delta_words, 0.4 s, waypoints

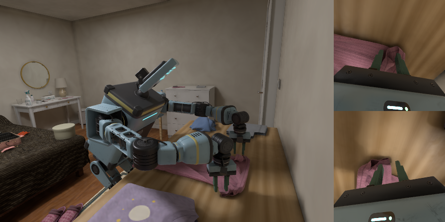R 210 520 694, 1 100 -1, -100 1 -5, 34. L 400 505 993, 1 100 1, 95 -1 -32, 34. Base. Camera 1333, -1 24 97, 100 4 0

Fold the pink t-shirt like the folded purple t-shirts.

R down 16 cw 1 L down 20 away 1 cw 1
